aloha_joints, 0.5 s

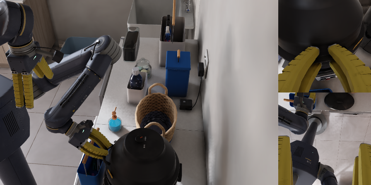R joints 158 0 -124 53 -80 148 143, 447 0 689, 0 0 -100, 39 -92 0, 110. L joints 125 26 -116 138 -159 115 96, 546 155 298, 79 25 -57, 35 -93 8, 15. Camera 1090 -393 1282, -43 62 -66, 83 55 -2
[2.186, 0.450, -2.032, 2.406, -2.771, 2.006, 1.682, 0.14, 2.749, 0.000, -2.164, 0.925, -1.401, 2.584, 2.491, 1.00]

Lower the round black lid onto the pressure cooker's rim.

[2.160, 0.428, -2.054, 2.422, -2.810, 2.024, 1.718, 0.17, 2.749, 0.001, -2.163, 0.925, -1.401, 2.583, 2.493, 1.00]
